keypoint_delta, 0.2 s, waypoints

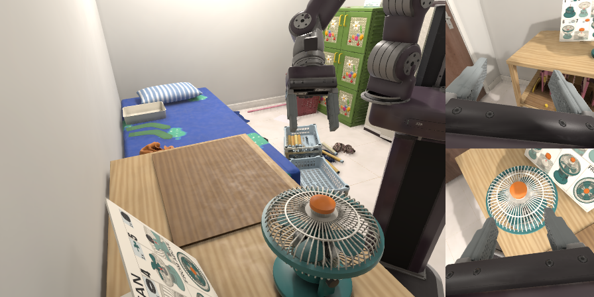R 175 233 512, -4 74 -67, -100 -1 5, 71. L 702 383 364, -67 7 -74, -69 30 66, 94. Base. Camera 564, -3 48 88, 100 5 0

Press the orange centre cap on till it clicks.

done
